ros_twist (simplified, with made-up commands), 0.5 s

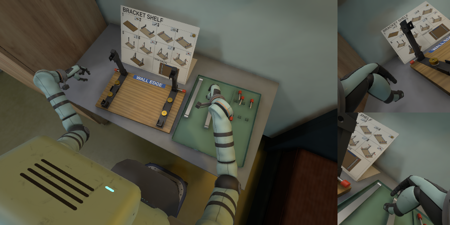R 622 -64 85, 22 31 -93, 96 12 26, 12, tips 13 22 104, 13 56 105, 5 36 63. L 439 560 81, 27 -23 -93, -96 -8 -26, 12, tips 12 -22 105, 13 -57 105, 5 -37 62. Base. Camera 191 -109 833, 31 22 -92, 46 -89 -5

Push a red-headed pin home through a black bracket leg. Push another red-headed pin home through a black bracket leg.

right_twist: {linear: {x: 0.002, y: -0.008, z: -0.002}, angular: {x: 0.00, y: 0.00, z: 0.00}}
right_gripper: {position: 0.012}
right_thumb: {thumb_x: 0.000, thumb_y: 0.000, thumb_z: 0.000}
right_index: {index_x: 0.000, index_y: 0.000, index_z: 0.000}
right_middle: {middle_x: 0.000, middle_y: 0.000, middle_z: 0.000}
left_twist: {linear: {x: 0.002, y: -0.006, z: 0.004}, angular: {x: 0.01, y: 0.00, z: 0.00}}
left_gripper: {position: 0.012}
left_thumb: {thumb_x: 0.000, thumb_y: 0.000, thumb_z: 0.000}
left_index: {index_x: 0.000, index_y: 0.000, index_z: 0.000}
left_middle: {middle_x: 0.000, middle_y: 0.000, middle_z: 0.000}
cmd_vel: {linear: {x: -0.005, y: 0.008}, angular: {z: 0.000}}
